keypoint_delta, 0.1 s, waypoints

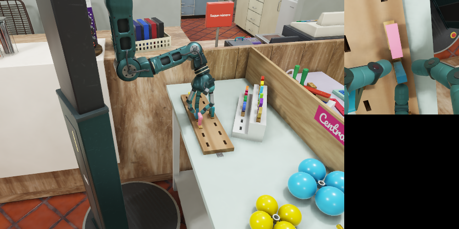R 105 601 921, -15 98 -11, -87 -8 49, 29, tips 0 -23 152, 20 11 152, -20 11 152. Base. Camera 677, 0 56 83, 100 1 0

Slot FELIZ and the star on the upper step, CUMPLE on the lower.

R500499500492500505508501496t500505500i496498500m504498500 B500500500
